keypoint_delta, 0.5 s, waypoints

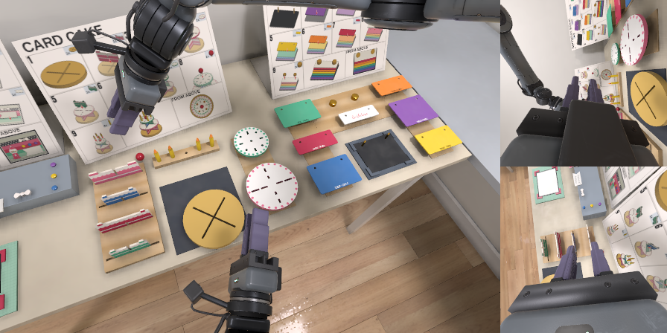R -229 433 345, -56 81 -20, -34 -1 94, 30. L 35 485 173, 9 2 100, -31 95 1, 20. Base. Camera 646, 4 86 50, 100 -5 0

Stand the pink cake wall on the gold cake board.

R436514493504503499503503498 L544526506486499501464495503 B500500500
